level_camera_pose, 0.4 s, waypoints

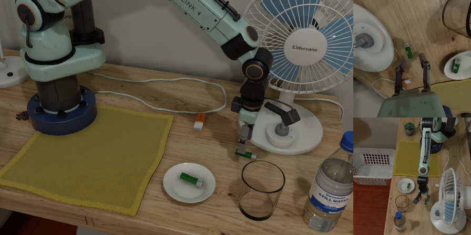R 159 520 577, 4 100 9, -42 9 -90, 34. Camera 582, 1 62 78, 100 -2 0
R540630394504600509458509410034

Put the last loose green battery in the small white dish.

R543640397504600508458509410034
